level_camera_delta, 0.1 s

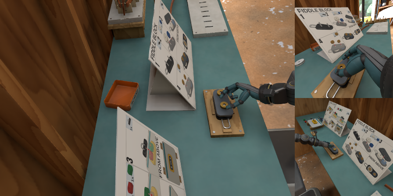R 195 649 514, -80 56 -19, -23 0 97, 24, tips 13 14 104, 13 65 105, 5 36 62. Base. Camera 724, -9 76 65, 99 12 0

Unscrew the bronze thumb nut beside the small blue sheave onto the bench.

R500493529500533500499t500499500i500500500m500500500
